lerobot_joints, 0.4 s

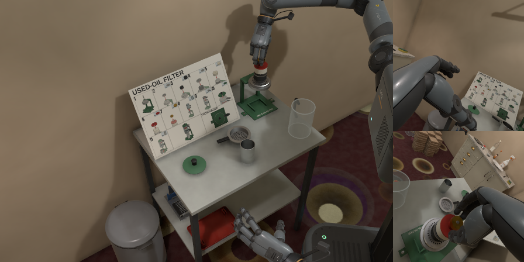R joints 44 103 -46 92 139 -75 -75, 491 -452 995, 1 -1 -100, 30 96 0, 35, tips 16 21 123, 26 73 124, 6 73 124, -13 40 66. L joints -31 59 7 112 -19 37 132, 455 295 992, 23 -92 -31, -92 -10 -38, 96, tips 17 13 122, 29 -106 123, 6 -107 125, -18 -107 121. Torso joints 614. Base. Camera 478 924 1978, 15 -69 -71, -99 -16 -6
{"right_j1.pos": 44.3, "right_j2.pos": 102.9, "right_j3.pos": -45.6, "right_j4.pos": 91.5, "right_j5.pos": 139.2, "right_j6.pos": -74.8, "right_j7.pos": -74.7, "right_grip.pos": 37, "right_thumb_x.pos": 16.4, "right_thumb_y.pos": 21.1, "right_thumb_z.pos": 123.0, "right_index_x.pos": 25.9, "right_index_y.pos": 72.8, "right_index_z.pos": 124.5, "right_middle_x.pos": 5.6, "right_middle_y.pos": 72.7, "right_middle_z.pos": 124.4, "right_ring_x.pos": -13.1, "right_ring_y.pos": 40.3, "right_ring_z.pos": 66.3, "left_j1.pos": -31.0, "left_j2.pos": 58.9, "left_j3.pos": 6.8, "left_j4.pos": 112.0, "left_j5.pos": -18.7, "left_j6.pos": 37.4, "left_j7.pos": 132.0, "left_grip.pos": 100, "left_thumb_x.pos": 16.8, "left_thumb_y.pos": 12.6, "left_thumb_z.pos": 122.0, "left_index_x.pos": 29.1, "left_index_y.pos": -106.0, "left_index_z.pos": 123.5, "left_middle_x.pos": 5.6, "left_middle_y.pos": -106.9, "left_middle_z.pos": 124.6, "left_ring_x.pos": -18.0, "left_ring_y.pos": -107.0, "left_ring_z.pos": 121.0, "t1.pos": 614.4, "forward.pos": 0.0, "left.pos": 0.0, "turn_left.pos": 0.0}

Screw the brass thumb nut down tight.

{"right_j1.pos": 53.5, "right_j2.pos": 86.6, "right_j3.pos": -45.6, "right_j4.pos": 77.8, "right_j5.pos": 128.9, "right_j6.pos": -105.4, "right_j7.pos": -102.3, "right_grip.pos": 31, "right_thumb_x.pos": 17.4, "right_thumb_y.pos": 28.6, "right_thumb_z.pos": 122.0, "right_index_x.pos": 25.9, "right_index_y.pos": 69.3, "right_index_z.pos": 124.0, "right_middle_x.pos": 5.6, "right_middle_y.pos": 69.2, "right_middle_z.pos": 123.4, "right_ring_x.pos": -13.2, "right_ring_y.pos": 40.2, "right_ring_z.pos": 66.3, "left_j1.pos": -31.1, "left_j2.pos": 58.8, "left_j3.pos": 6.9, "left_j4.pos": 112.0, "left_j5.pos": -18.7, "left_j6.pos": 37.5, "left_j7.pos": 132.0, "left_grip.pos": 100, "left_thumb_x.pos": 16.8, "left_thumb_y.pos": 12.6, "left_thumb_z.pos": 122.0, "left_index_x.pos": 29.1, "left_index_y.pos": -105.9, "left_index_z.pos": 123.5, "left_middle_x.pos": 5.6, "left_middle_y.pos": -106.9, "left_middle_z.pos": 124.6, "left_ring_x.pos": -18.0, "left_ring_y.pos": -107.0, "left_ring_z.pos": 121.0, "t1.pos": 614.7, "forward.pos": 0.0, "left.pos": 0.0, "turn_left.pos": 0.0}
